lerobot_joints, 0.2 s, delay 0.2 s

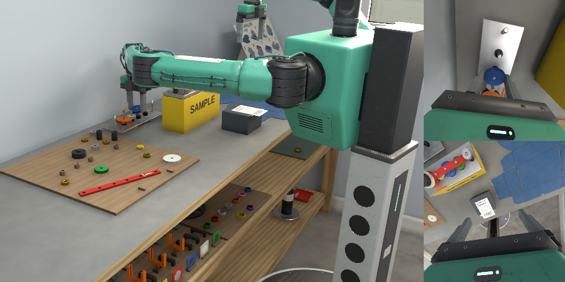R joints 120 34 -91 107 -62 98 -106, 487 -113 1185, 0 0 -100, 0 -100 0, 110. L joints 89 25 -94 59 92 -85 -42, 761 207 917, 0 -1 -100, -97 -24 1, 46. Torso joints 606. Base. Camera -630 1278 1496, 63 -68 -38, -72 -69 3
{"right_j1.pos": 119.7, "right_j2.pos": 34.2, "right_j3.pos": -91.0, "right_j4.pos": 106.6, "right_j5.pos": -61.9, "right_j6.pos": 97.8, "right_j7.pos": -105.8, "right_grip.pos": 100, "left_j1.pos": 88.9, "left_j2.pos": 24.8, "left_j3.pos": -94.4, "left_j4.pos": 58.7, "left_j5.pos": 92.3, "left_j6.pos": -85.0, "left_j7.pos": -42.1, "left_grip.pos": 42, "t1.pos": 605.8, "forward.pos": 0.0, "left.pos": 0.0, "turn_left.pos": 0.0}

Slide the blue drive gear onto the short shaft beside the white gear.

{"right_j1.pos": 119.7, "right_j2.pos": 34.2, "right_j3.pos": -91.0, "right_j4.pos": 106.5, "right_j5.pos": -61.9, "right_j6.pos": 97.8, "right_j7.pos": -105.9, "right_grip.pos": 100, "left_j1.pos": 88.6, "left_j2.pos": 25.0, "left_j3.pos": -94.5, "left_j4.pos": 59.3, "left_j5.pos": 91.7, "left_j6.pos": -84.4, "left_j7.pos": -41.5, "left_grip.pos": 33, "t1.pos": 605.5, "forward.pos": 0.3, "left.pos": 0.0, "turn_left.pos": 0.0}
